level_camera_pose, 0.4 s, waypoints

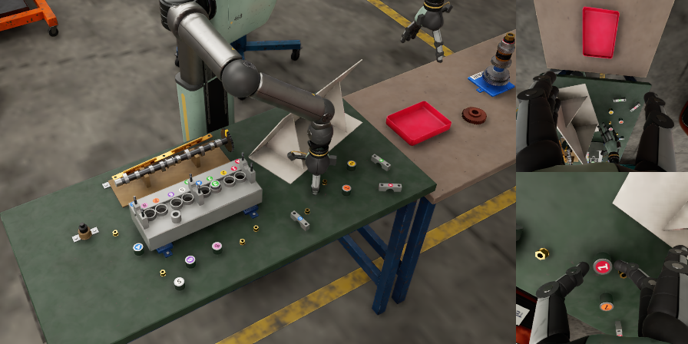R 187 1412 1319, 1 100 1, 11 -1 99, 38, tips 0 -29 145, 23 98 133, 0 26 147, -23 98 133. L 552 1117 1671, 0 100 -1, 53 -1 -85, 126, tips 0 76 145, 23 -74 147, 0 -74 147, -23 -74 147. Base. Camera 1438, 0 72 70, 100 0 0
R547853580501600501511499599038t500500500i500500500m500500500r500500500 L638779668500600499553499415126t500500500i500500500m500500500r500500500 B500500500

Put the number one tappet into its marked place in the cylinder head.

R547854580501600501511499599012t500508500i500504496m500490500r500504496
